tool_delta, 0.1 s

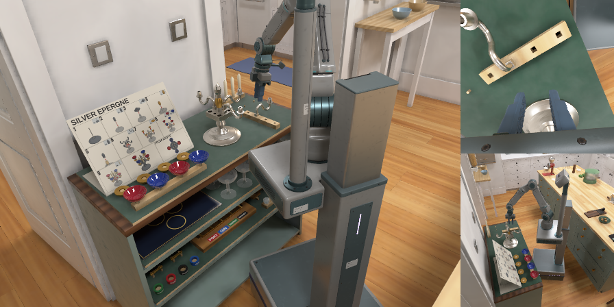R 78 685 1461, -15 99 -5, 32 0 -95, 30. Base. Camera 839, -4 55 83, 100 7 0

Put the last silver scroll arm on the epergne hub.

R543482510495499465500 B500500500
